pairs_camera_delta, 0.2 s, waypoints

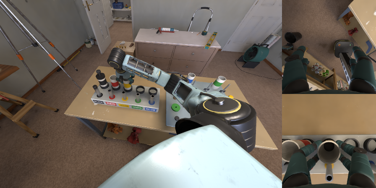R -95 -93 630, 6 30 95, 99 13 -10, 31, tips 19 -23 130, 19 24 130, -19 27 131, -19 -27 131. L -520 139 230, 0 62 79, 81 -46 36, 112, tips 19 66 131, 19 -66 131, -19 -66 131, -19 66 131. Base. Head -35 52. Camera 591, 0 -62 -79

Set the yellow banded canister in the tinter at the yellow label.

R: position x=+0 y=+3 z=+5 grip=-15 thumb thumb_x=+0 thumb_y=+13 thumb_z=-4 index index_x=+0 index_y=-21 index_z=-8 middle middle_x=+0 middle_y=-24 middle_z=-8 ring ring_x=+0 ring_y=+25 ring_z=-9 | L: rotation rx=+0.0 ry=+0.0 rz=+0.0
